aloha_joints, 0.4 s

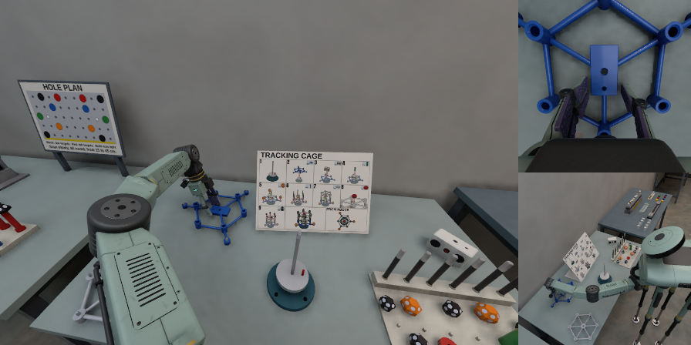R joints -33 100 107 56 57 83 -82, 863 25 18, -11 -23 -97, -90 43 0, 55. Torso joints 619. Base. Camera 242 -22 580, 81 -21 -55, -25 -97 0
[-0.582, 1.739, 1.875, 0.973, 1.002, 1.454, -1.434, 0.46, 0.619, 0.000, 0.000, 0.000]

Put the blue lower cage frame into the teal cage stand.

[-0.585, 1.735, 1.878, 0.979, 1.005, 1.446, -1.435, 0.46, 0.619, 0.000, 0.000, 0.000]
